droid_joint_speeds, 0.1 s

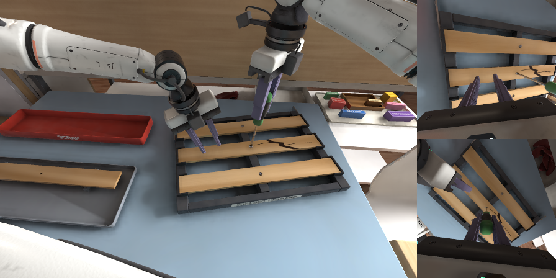R joints 94 4 -78 60 88 -102 -7, 540 -9 190, 0 2 -100, 89 -45 0, 29. L joints 104 40 -115 104 -81 54 94, 485 115 74, 13 -29 -95, 54 -78 31, 39. Torso joints 310. Base. Head 16 48. Camera 145 22 497, 64 18 -75, 27 -96 0

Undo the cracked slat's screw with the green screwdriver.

[0.02, -0.03, -0.07, -0.06, 0.07, 0.03, -2.15, 1.00, -0.02, 0.00, -0.01, -0.01, -0.01, -0.02, 0.00, 0.69, 0.008, 0.000, 0.000, 0.00, 0.00, 0.00]
